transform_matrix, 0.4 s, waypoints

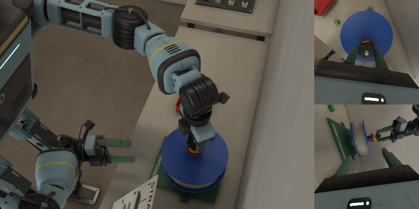R 435 23 112, 97 25 1, -1 0 100, 88. L 623 75 189, 0 0 -100, 65 -76 1, 46. Base. Camera 717 -393 1020, -23 54 -81, 95 32 -5
right matrix: -0.254 -0.008 0.967 0.435 0.967 0.004 0.254 0.023 -0.006 1.000 0.006 0.112; gripper: 0.088
left matrix: 0.762 0.648 0.003 0.623 0.648 -0.762 -0.004 0.075 0.000 0.005 -1.000 0.189; gripper: 0.046
base: 0.000 0.000 0.000

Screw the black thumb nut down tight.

right matrix: -0.254 -0.008 0.967 0.435 0.967 0.004 0.254 0.022 -0.005 1.000 0.006 0.113
left matrix: 0.980 -0.197 0.004 0.625 -0.197 -0.980 -0.001 0.074 0.004 0.000 -1.000 0.189; gripper: 0.036
